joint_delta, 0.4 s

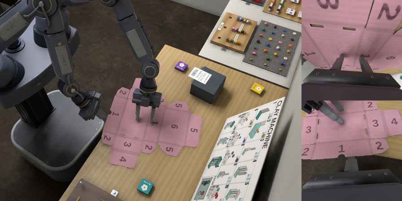R joints -57 79 -44 117 -29 -31 54, 461 -19 788, 51 18 -84, 35 -94 0, 0. L joints -4 66 -8 76 32 31 83, 602 65 798, 18 -48 -86, 94 34 0, 49. Torso joints 543. Base. Camera 979 -473 1896, -31 47 -83, 84 54 0

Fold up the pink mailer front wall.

R517424510475431573516500 L500512499499500494501501 T498 B500500500
